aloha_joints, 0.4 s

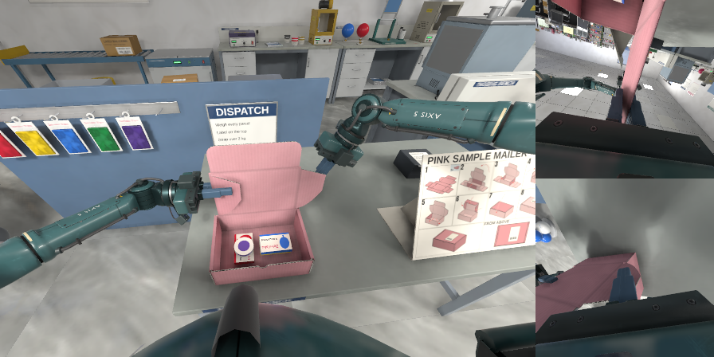R joints 99 47 -109 86 -61 65 -148, 518 -193 987, 0 42 -91, -2 -91 -42, 0. L joints 53 43 -72 81 -16 54 -103, 490 56 991, 0 -100 0, 100 0 -3, 9. Torso joints 426. Base. Head -6 42. Camera 112 -9 1360, 74 -8 -67, -11 -99 0
[0.930, 0.744, -1.262, 1.417, -0.278, 0.944, -1.802, 0.08, 1.736, 0.826, -1.897, 1.508, -1.063, 1.130, -2.590, 0.00, 0.426, 0.000, 0.000, 0.000, -0.106, 0.734]

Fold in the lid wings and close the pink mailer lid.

[0.934, 0.747, -1.267, 1.421, -0.284, 0.937, -1.796, 0.00, 1.753, 0.889, -1.903, 1.642, -1.100, 1.108, -2.534, 0.00, 0.426, 0.000, 0.000, 0.000, -0.106, 0.734]
